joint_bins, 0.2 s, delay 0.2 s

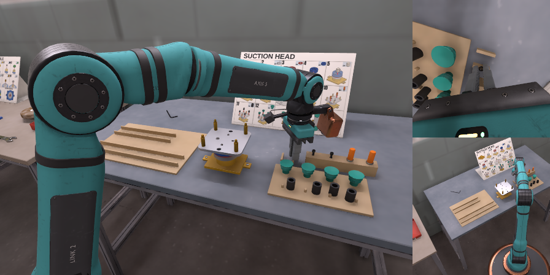R joints 22 14 95 0 71 25, 729 -273 848, 0 0 -100, 73 68 0, 10. Camera 60 -453 1315, 68 53 -51, 58 -81 -8

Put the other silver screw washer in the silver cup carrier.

124 119 129 128 136 132 0
